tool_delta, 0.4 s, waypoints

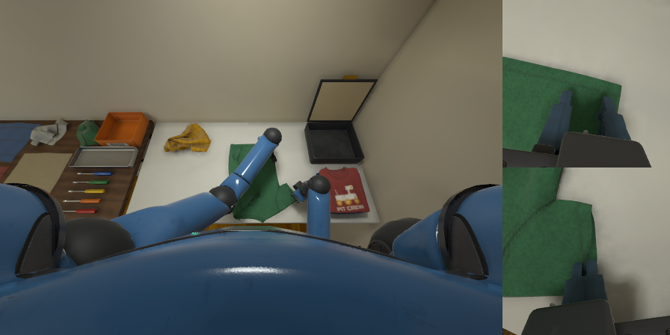R 211 779 249, -13 98 15, 75 0 66, 3. L 77 744 518, -4 89 45, 100 0 7, 33. Base. Head 0 63. Camera 796, 0 89 46, 100 0 0

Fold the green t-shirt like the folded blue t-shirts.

R499500501500500500497 L497521507501502497503
